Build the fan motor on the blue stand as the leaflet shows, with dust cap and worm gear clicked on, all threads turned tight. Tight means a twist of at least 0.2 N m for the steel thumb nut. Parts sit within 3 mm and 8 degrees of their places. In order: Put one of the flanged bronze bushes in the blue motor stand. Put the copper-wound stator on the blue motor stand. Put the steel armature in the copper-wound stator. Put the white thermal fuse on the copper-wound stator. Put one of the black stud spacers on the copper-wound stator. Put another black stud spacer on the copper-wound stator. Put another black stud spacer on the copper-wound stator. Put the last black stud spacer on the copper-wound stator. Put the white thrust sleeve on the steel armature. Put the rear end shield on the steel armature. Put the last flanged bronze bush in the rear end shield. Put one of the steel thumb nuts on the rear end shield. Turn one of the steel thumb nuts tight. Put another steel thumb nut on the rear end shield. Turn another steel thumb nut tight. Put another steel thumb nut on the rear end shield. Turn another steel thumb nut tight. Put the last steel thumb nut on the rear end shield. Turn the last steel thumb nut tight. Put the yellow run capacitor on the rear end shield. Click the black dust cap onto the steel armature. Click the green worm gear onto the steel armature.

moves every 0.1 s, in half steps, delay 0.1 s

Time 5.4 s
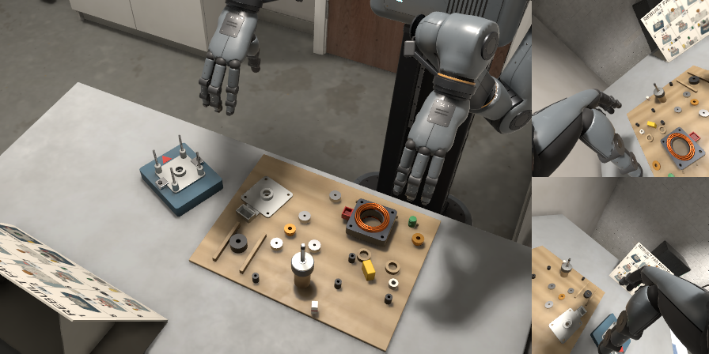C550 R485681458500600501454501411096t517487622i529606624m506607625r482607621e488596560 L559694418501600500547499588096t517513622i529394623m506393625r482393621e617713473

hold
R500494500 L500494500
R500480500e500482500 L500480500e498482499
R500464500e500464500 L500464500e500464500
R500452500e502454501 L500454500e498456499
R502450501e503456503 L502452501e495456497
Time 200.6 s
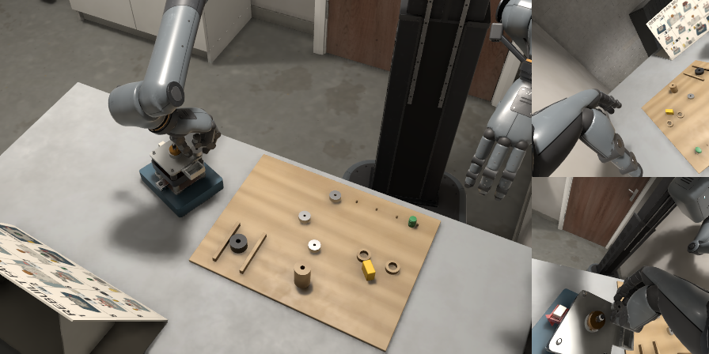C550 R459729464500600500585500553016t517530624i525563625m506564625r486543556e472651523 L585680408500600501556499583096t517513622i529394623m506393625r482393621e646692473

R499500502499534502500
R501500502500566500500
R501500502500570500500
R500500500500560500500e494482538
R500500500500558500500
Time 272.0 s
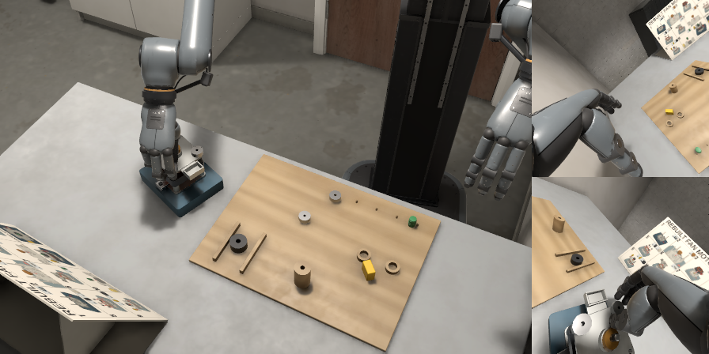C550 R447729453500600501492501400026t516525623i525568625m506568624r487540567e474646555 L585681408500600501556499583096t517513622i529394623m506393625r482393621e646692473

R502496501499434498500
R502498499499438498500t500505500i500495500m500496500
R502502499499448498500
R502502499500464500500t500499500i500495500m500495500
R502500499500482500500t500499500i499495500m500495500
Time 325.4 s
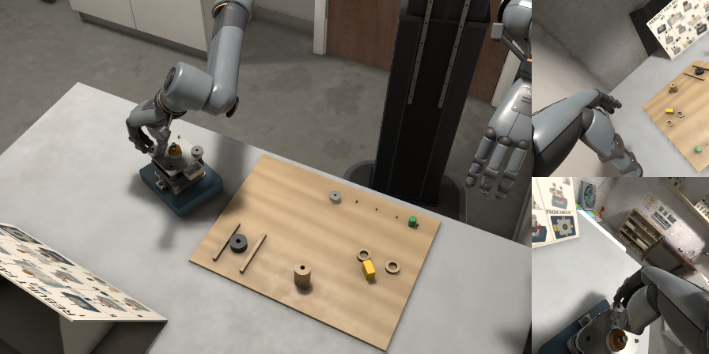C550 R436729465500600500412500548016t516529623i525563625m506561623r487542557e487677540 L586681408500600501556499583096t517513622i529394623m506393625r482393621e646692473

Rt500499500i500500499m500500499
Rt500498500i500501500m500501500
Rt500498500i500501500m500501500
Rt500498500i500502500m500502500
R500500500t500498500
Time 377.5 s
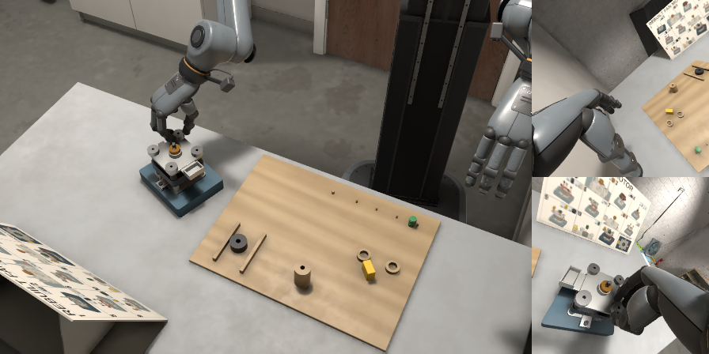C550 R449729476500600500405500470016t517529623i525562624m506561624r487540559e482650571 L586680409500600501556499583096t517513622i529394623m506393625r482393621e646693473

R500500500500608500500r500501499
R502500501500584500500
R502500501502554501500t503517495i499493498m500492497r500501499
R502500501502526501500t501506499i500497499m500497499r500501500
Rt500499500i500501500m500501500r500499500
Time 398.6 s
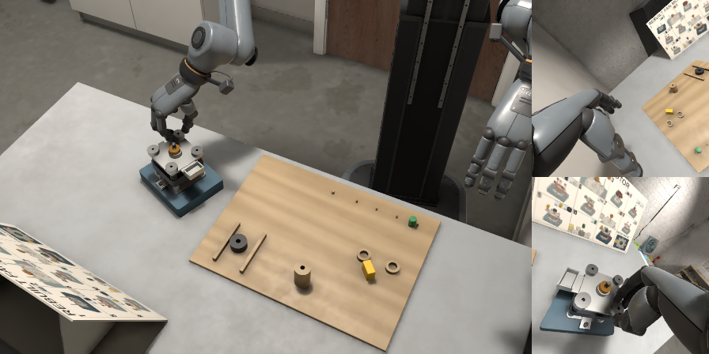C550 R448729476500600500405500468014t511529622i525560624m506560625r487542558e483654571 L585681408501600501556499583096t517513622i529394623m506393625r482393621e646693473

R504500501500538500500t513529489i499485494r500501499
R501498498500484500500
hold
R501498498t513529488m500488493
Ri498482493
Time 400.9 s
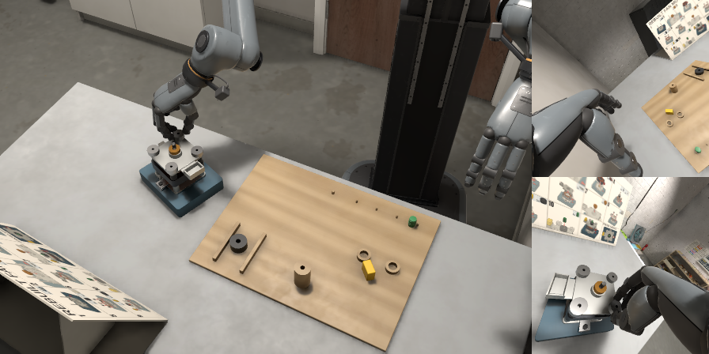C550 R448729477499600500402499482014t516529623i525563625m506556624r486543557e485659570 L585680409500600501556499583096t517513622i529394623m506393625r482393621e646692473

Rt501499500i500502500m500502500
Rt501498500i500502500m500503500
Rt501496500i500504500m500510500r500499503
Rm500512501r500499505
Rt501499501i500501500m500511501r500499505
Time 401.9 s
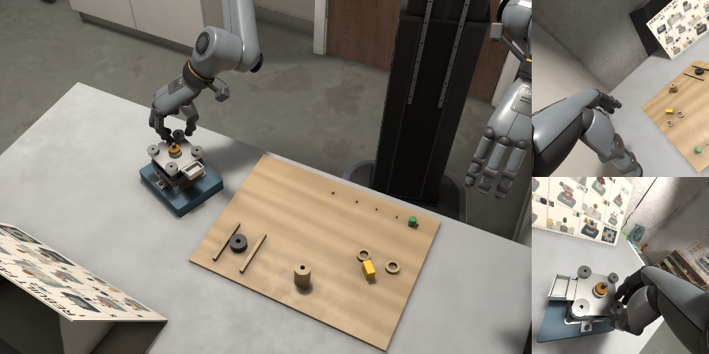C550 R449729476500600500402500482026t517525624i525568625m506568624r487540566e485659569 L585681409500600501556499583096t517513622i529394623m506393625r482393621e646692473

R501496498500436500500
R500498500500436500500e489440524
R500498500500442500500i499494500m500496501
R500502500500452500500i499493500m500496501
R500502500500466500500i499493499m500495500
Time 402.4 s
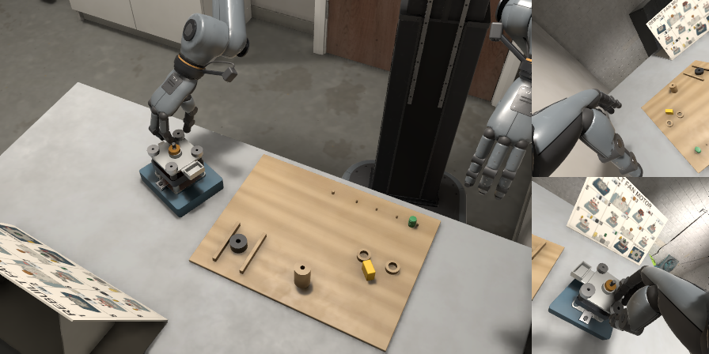C550 R449729476500600500424500436023t517526624i525565625m506566625r487540566e482647574 L585680409500600501556499583096t517513622i529394623m506393625r482393621e646693473

R500502500500482500500i499493499m500494499
Ri500498500m500494500
Rt500504499i500498499m500498499
Rt502517496i499493497m500494497r500500499
Rt503527491i499487495m500489494r500500497
Rt502523493i499488496m500490495
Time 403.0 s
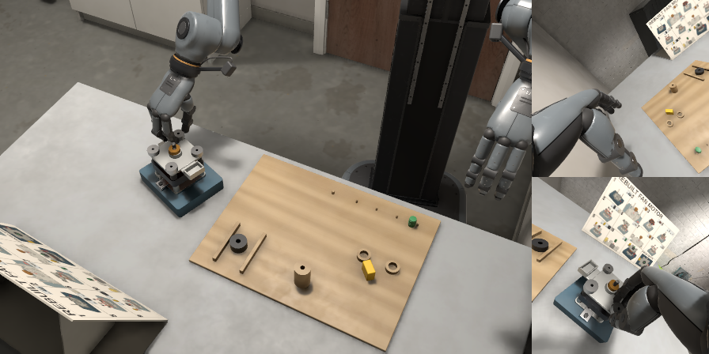C550 R449729476500600500432500427017t517527623i525560625m506562625r487540566e482643574 L585681408500600501556499583096t517513622i529394623m506393625r482393621e646693473

R500498500i499487496m500489495r500500497
Rr500500497
R500498500500506500500r500500497
R500500500500522500500
R500500500500534500500r500500497
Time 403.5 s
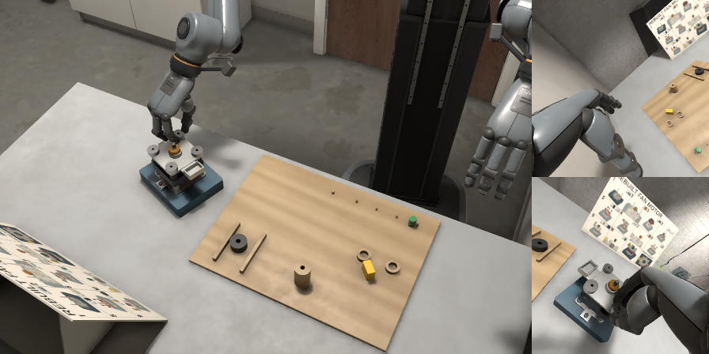C550 R449729476500600500430500428016t517528623i525560625m506561624r487540561e482644575 L585681408501600501556499583096t517513622i529394623m506393625r482393621e646693473

R501500502500538500500e508534494
R501500502500540500500
R499500502500540500500t507525491i499487495m500487494r500501498
R501500502500540500500t509528489i499486494m500485493
R501500504500540500500t510531488i499485494m500484493r500501499e501530480
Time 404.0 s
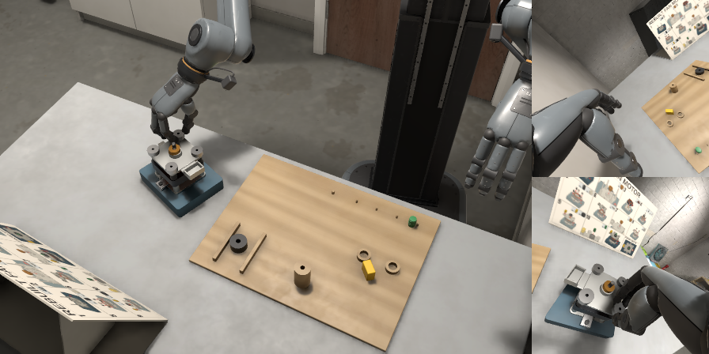C550 R449729475500600500412500453015t512529623i525559625m506562625r487540558e484653573 L585681408501600501556499583096t517513622i529394623m506393625r482393621e646692473

R501500504502536501500t512531488m500483492r500502499
R499500502500498500500
R501500502t515531488
hold
hold
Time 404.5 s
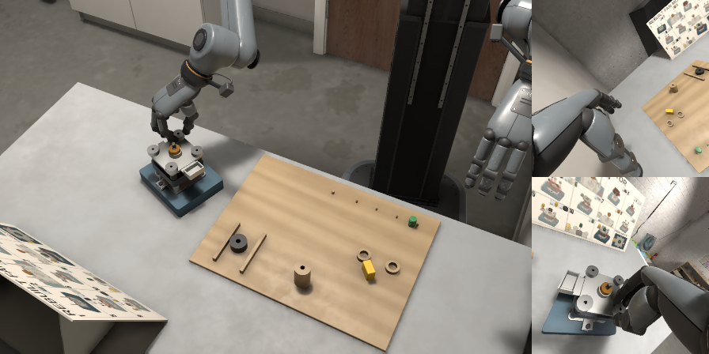C550 R449729475500600499405500468014t511529623i524558624m506562625r486543556e484656571 L585681408500600501556499583096t517513622i529394623m506393625r482393621e646692473

hold
Rt513528490i499487495m500484493
Rt506513497i499494498m500493497
Rt500499500i500501500m500499500
Rm500501500
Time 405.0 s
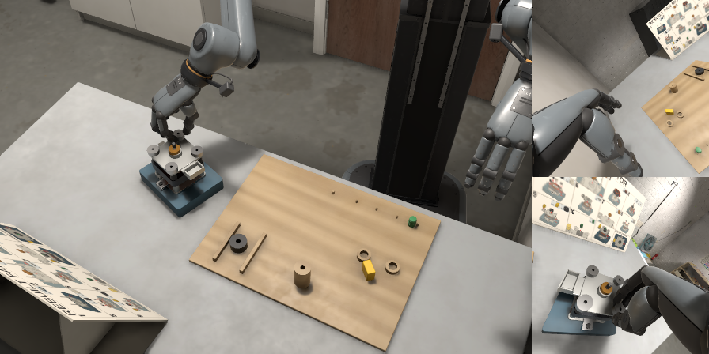C550 R449729475500600499405500468016t511528623i525558625m506563625r486543556e484656571 L585681408500600501556499583096t517513622i529394623m506393625r482393621e646692473

R501500502t500499500i500501500m500501500 L502500501
Rt501498500i500502500m500502500
R499500504t501496500i500504500m500503500
Rt503496500i501509500m500504499r500498504 L499498502
Rt504499500i501509499r500497506
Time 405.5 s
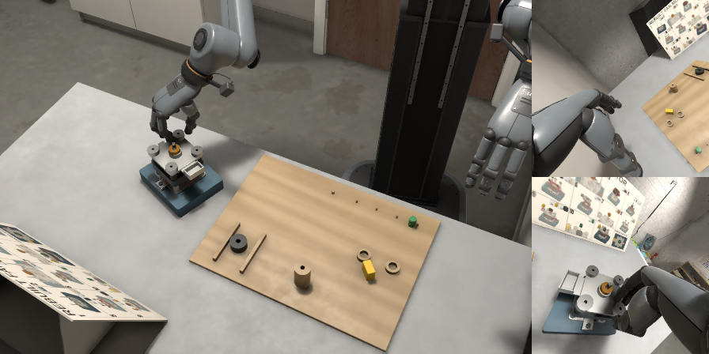C550 R449729475500600499405500468022t511525623i525562625m506566625r486543556e484657571 L586681408500600501556499583096t517513622i529394623m506393625r482393621e646692473

Rt504501501i501506500m500501500r500498508
R501498498i500501500
Rt502502500m500499500r500500504
R501500498t501501500
R501500498i500499500r500500502
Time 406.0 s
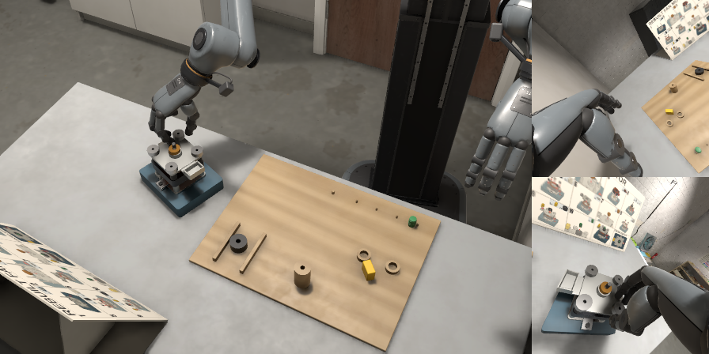C550 R449729475500600500405500468027t516525624i526569624m506568625r487540566e484656571 L585681408500600501556499583096t517513622i529394623m506393625r482393621e646692473

hold
R502492501
R502482501t501499500i500501500m500501500
R497474497500498500500
R493472494500492500500
R482476489500486500500
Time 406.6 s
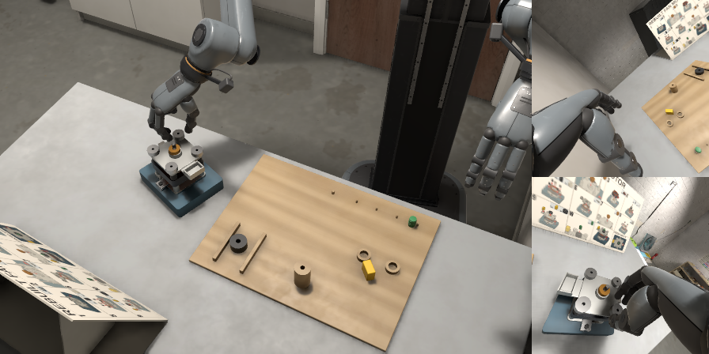C550 R449726475500600499405500468028t517525624i526569624m506569625r487540567e484655571 L585681408500600501556499583096t517513622i529394623m506393625r482393621e646692473

R472486480500478500500
R465498474500472500500
R463502469500470500500
R466504472500472500500e480478476
R471502476500476500500
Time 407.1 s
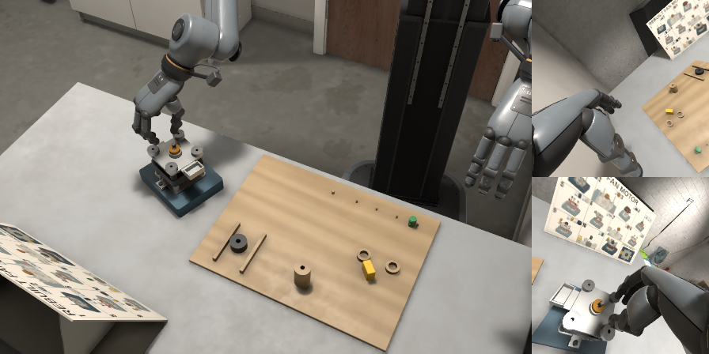C550 R442723469500600500414500449028t517524624i526569624m506569625r487540567e480650568 L585680409500600501556499583096t517513622i529394623m506393625r482393621e646692473

R479504484500482500500 L500500500
R488508491500490500500
R495508497
R498504499
hold
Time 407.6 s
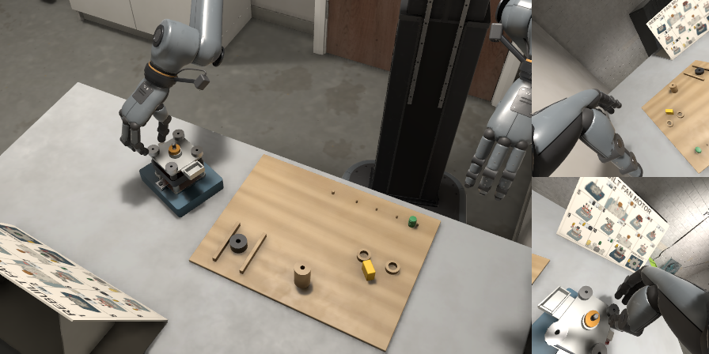C550 R437725465500600500422501437028t517524624i526569624m506569625r487540567e477648564 L585681408501600501556499583096t517513622i529394623m506393625r482393621e646693473

hold
R500506500
R498512499
R498518499
R499520498
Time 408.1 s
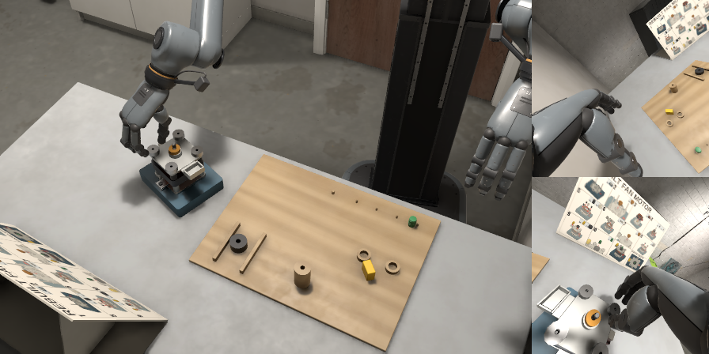C550 R436726466500600500422501437028t517524624i526569624m506569625r487540567e478649564 L585681408500600501556499583096t517513622i529394623m506393625r482393621e646693473

hold
R500504500
hold
Rt500506500i500496500m500495500
hold
Ri500496500m500495500
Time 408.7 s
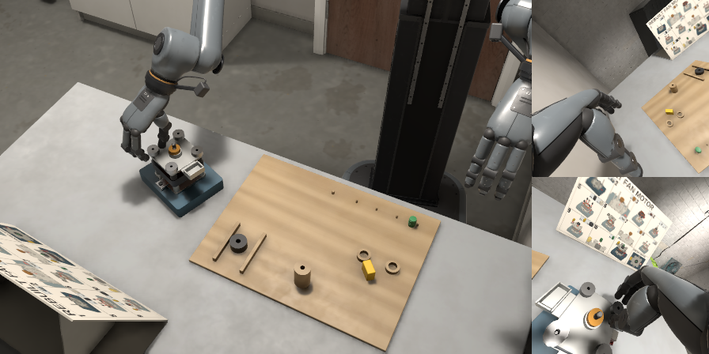C550 R436729465500600500422500437026t517525624i525568624m506568625r487540567e478651563 L585681408500600501556499583096t517513622i529394623m506393625r482393621e646693473

Rt500499500i500496500m500495500
Ri500496500m500495500
Ri500496500m500497500
Ri500495500m500500499
Rt500509498i500498499m500496498
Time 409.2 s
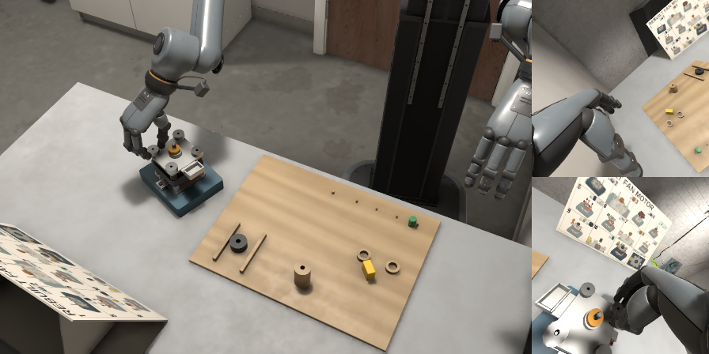C550 R436729465500600500422500437020t517526624i525563625m506562625r487540567e478651563 L585681408500600501556499583096t517513622i529394623m506393625r482393621e646693473

Rt501520494i500494497m500491496r500500497
Rt502526492i499490496m500488495
Rt502524492r500500497
Rt502522493r500500497
Rr500500497
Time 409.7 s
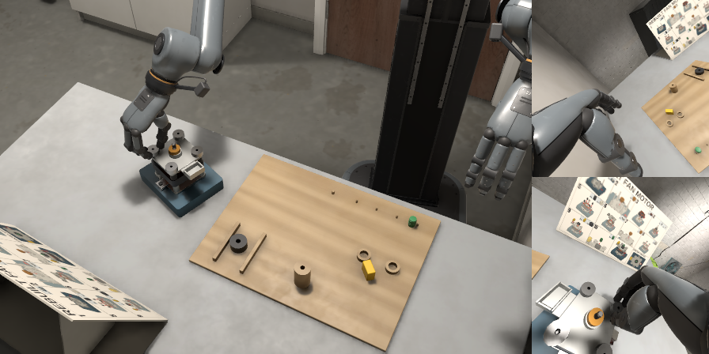C550 R436729465500600500422500437016t517529623i525561624m506560624r487540564e478651563 L585681408500600501556499583096t517513622i529394623m506393625r482393621e646693473

Rr500500497
R500498500500508500500
R500498500500524500500r500500497
R500500500500536500500
R500500500500538500500
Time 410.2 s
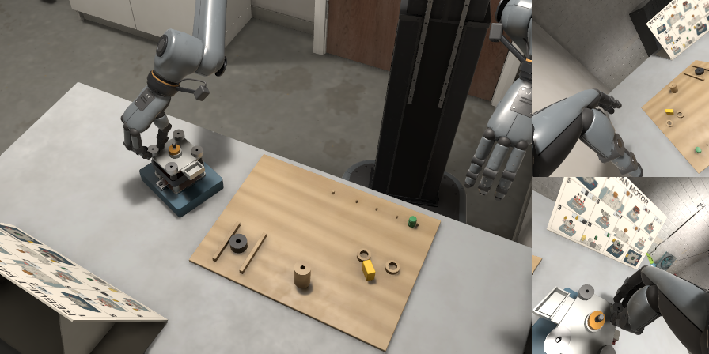C550 R436729465501600500415500447016t515529623i525561624m506560624r487540559e479653563 L585681408501600501556499583096t517513622i529394623m506393625r482393621e646693473

R499500502500540500500t506526491i499489496m500487494r500501499
R499500502502540501500t508529489i499488495m500486493r500501499
R501500502502534501500t509531488i499486495m500484493r500501499
R501500502500524500500t511531488r500501499
R501500502500516500500r500501499
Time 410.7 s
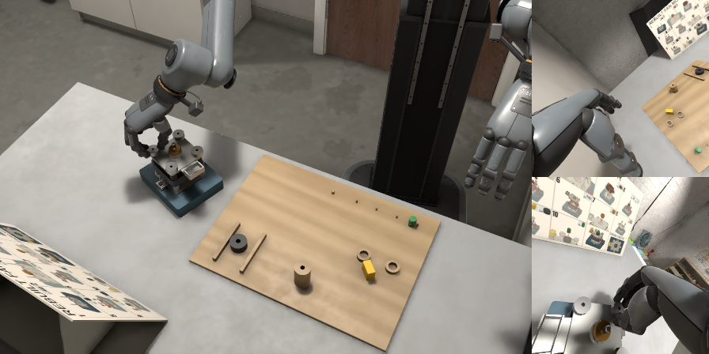C550 R436729465500600500403500477015t511529623i525560624m506561625r487542557e481662558 L585681408501600501556499583096t517513622i529394623m506393625r482393621e646693473

R502500501500514500500r500501499e499504489
R502500501500514500500
R502500501500514500500t513531487m500484492
R502500501500514500500
R500498500500496500500
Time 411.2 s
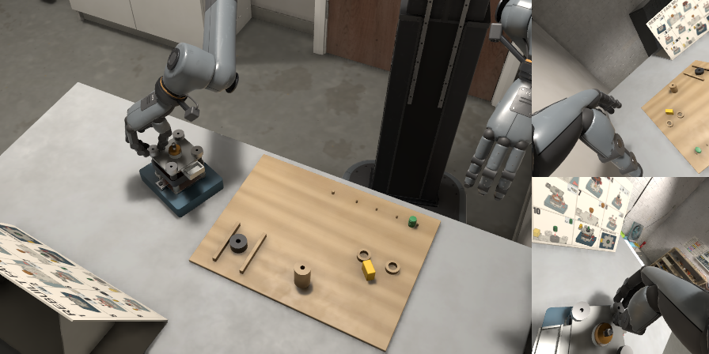C550 R436729465500600500401500489014t512530623i525561624m506561625r486543556e481664556 L585681408501600501556499583096t517513622i529394623m506393625r482393621e646692473

Rt514530488i499485494
hold
R501500498
hold
Rt508520494i499490497m500491496
Rt501503499i500498499m500498499
Rt500499500i500501500m500501500
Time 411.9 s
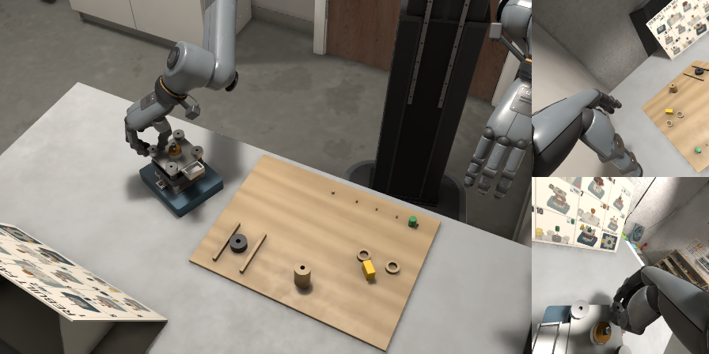C550 R436729466500600500401500485015t513529623i525561624m506560624r486543556e481663557 L585681409500600501556499583096t517513622i529394623m506393625r482393621e646692473

Rt501499500i500501500m500501500
Rt501499500i500502500m500502500
Rt501498500i500503500m500502500
Rt502496500i501506500m500506500r500499503
Rt503497500i500504500m500507499r500499505
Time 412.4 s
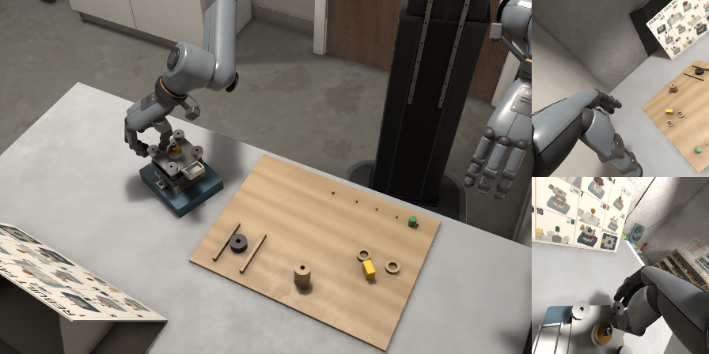C550 R436729465500600500401500486021t513526623i525564624m506563625r486543556e481663556 L585681409500600501556499583096t517513622i529394623m506393625r482393621e646692473

Rt503500500m500504499r500500506
Rm500501500r500499506
Rr500499505
R500498500r500499504
hold
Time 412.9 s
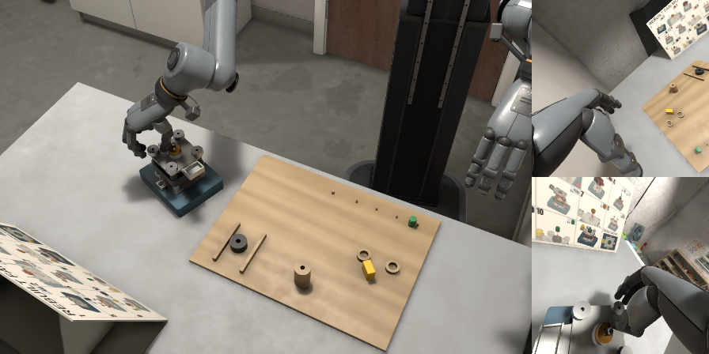C550 R436729465500600500401500486027t516525623i525568624m506569624r487541564e481663556 L585681408500600501556499583096t517513622i529394623m506393625r482393621e646692473

hold
R500494500t501504500i500497500m500496500
R500482500i500496500m500495500
R502472501500496500500t501499500i500502500m500502500
R504474501500488500500m500504500
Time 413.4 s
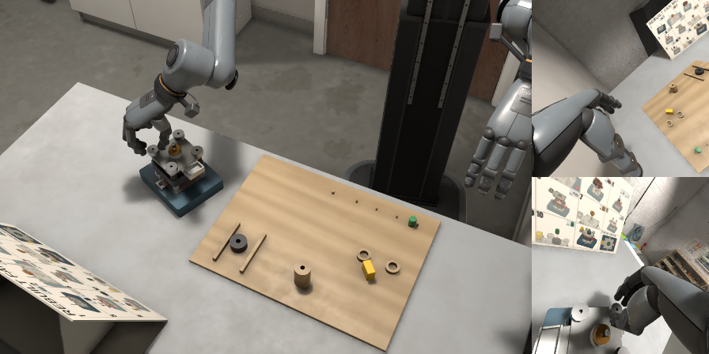C550 R436726465500600500401500486021t517528623i525565624m506565625r487541567e481663557 L585681408501600501556499583096t517513622i529394623m506393625r482393621e646692473

R504476501500478500500
R504482501500470500500
R504484499500464500500e493464525
R507480498500462500500
R509476498500462500500
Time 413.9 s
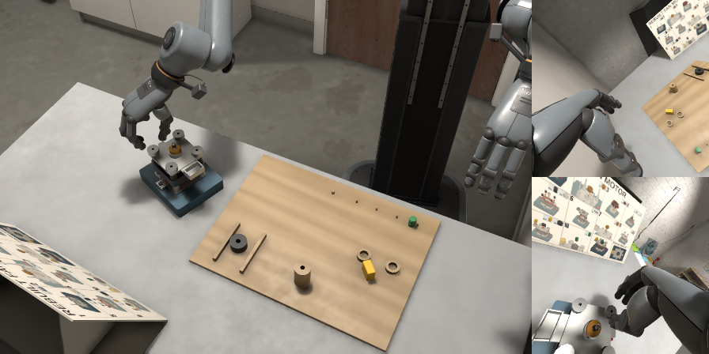C550 R437721465500600500408500461028t517525623i526569624m506569625r487541567e479656562 L585681408501600501556499583096t517513622i529394623m506393625r482393621e646693473

R509474498500462500500
R509472498500462500500
R510472501501462498500
R511474499501462498500e496452515
R509474498500462500500e495450511
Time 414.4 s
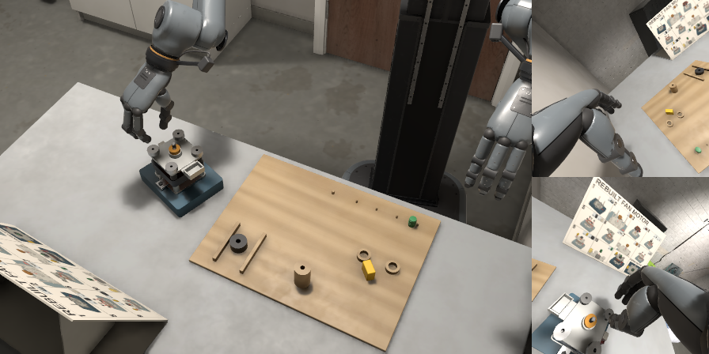C550 R440714465500600500428500431028t517525623i526569624m506569625r487541567e478646568 L585681408500600501556499583096t517513622i529394623m506393625r482393621e646693473

R511476499500462500500
R511476499500462500500
R511478499500462500500
R511480499501462498500
R511482499501462498500
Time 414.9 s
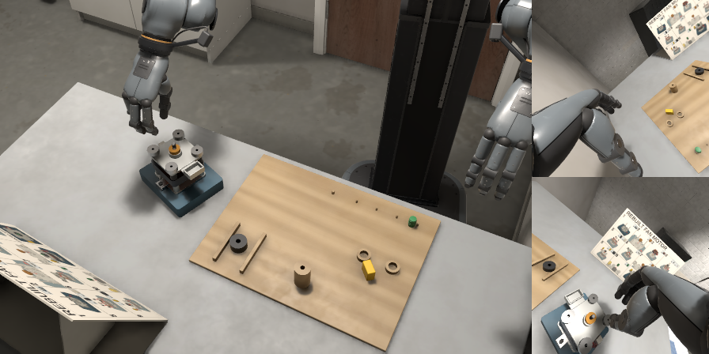C550 R443708465500600500457500410028t517525623i526569624m506569625r487541567e477633569 L585681408500600501556499583096t517513622i529394623m506393625r482393621e646692473

R511484499500462500500e497488497
R511488499500462500500e500502500
R511490499500462500500
R511494499500462500500
R513498499501460498500
